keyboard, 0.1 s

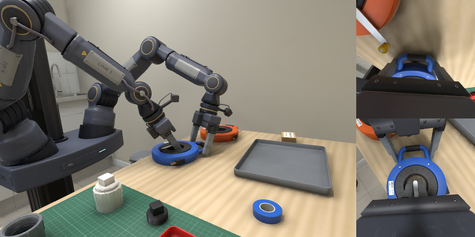R -20 244 653, 47 87 18, 36 0 -93, 12. L 57 257 684, -32 94 -13, 37 0 -93, 95. Camera 277, -1 22 98, 100 6 0

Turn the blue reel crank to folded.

R> f3 x2 L> x10
